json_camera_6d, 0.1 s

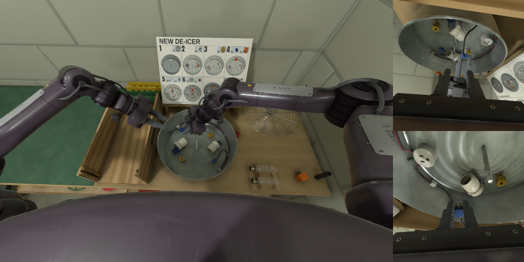R -52 -5 657, -55 40 73, 13 91 -40, 16. L -134 -34 577, 71 39 59, 1 -84 54, 30. Base. Camera 682, 0 -51 -86
{"right": {"position": [-0.052, -0.005, 0.657], "rotation": [0.827, 0.123, 0.549, 0.131, 0.907, -0.399], "gripper": 0.016}, "left": {"position": [-0.134, -0.034, 0.577], "rotation": [-0.708, 0.373, 0.599, 0.009, -0.844, 0.536], "gripper": 0.030}, "base": [0.000, 0.000, 0.000]}

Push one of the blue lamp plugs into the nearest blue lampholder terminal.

{"right": {"position": [-0.046, -0.001, 0.641], "rotation": [0.744, 0.313, 0.590, 0.005, 0.881, -0.473], "gripper": 0.000}, "left": {"position": [-0.107, -0.025, 0.594], "rotation": [-0.707, 0.382, 0.595, -0.006, -0.845, 0.535], "gripper": 0.030}, "base": [0.000, 0.000, 0.000]}
